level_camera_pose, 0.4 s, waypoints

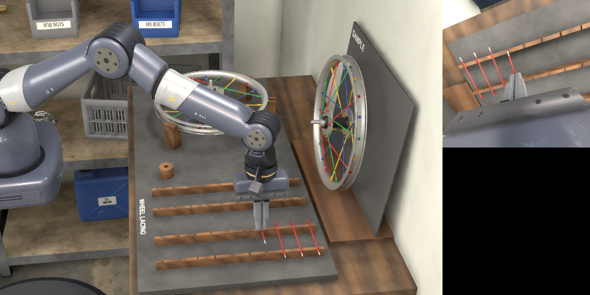R 84 960 1128, 2 99 -12, -99 1 -11, 1. Base. Camera 1036, 0 56 83, 100 0 0
R521740532502599488401501489001 B500500500

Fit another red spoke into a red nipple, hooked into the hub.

R509731568502600500400502494000
